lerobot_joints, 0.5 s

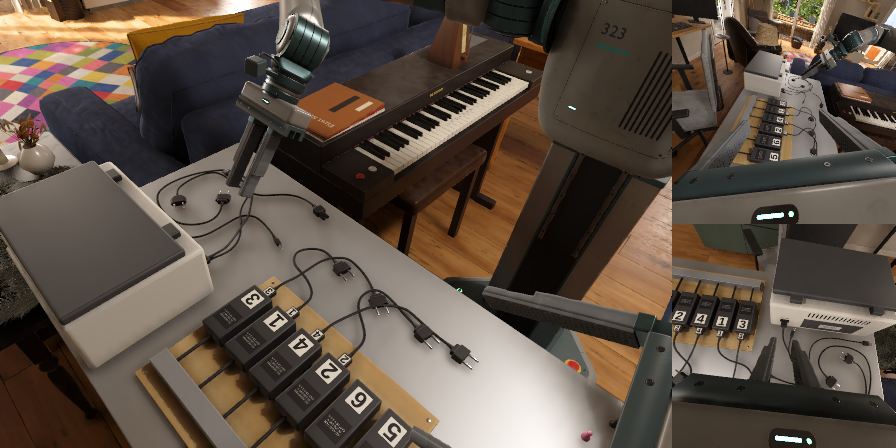R joints 92 77 -100 127 -125 63 60, 594 -419 171, 58 -1 -81, -1 -100 1, 28. L joints 64 29 -38 81 -73 82 -26, 695 65 309, -2 -88 -48, -93 -16 34, 128. Torso joints 707. Camera 913 102 647, -54 -49 -69, -70 71 4
{"right_j1.pos": 92.4, "right_j2.pos": 76.9, "right_j3.pos": -99.7, "right_j4.pos": 126.5, "right_j5.pos": -124.6, "right_j6.pos": 63.1, "right_j7.pos": 59.6, "right_grip.pos": 22, "left_j1.pos": 64.1, "left_j2.pos": 28.8, "left_j3.pos": -38.0, "left_j4.pos": 80.9, "left_j5.pos": -73.4, "left_j6.pos": 81.6, "left_j7.pos": -25.8, "left_grip.pos": 100, "t1.pos": 707.5}

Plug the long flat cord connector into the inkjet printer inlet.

{"done": true}
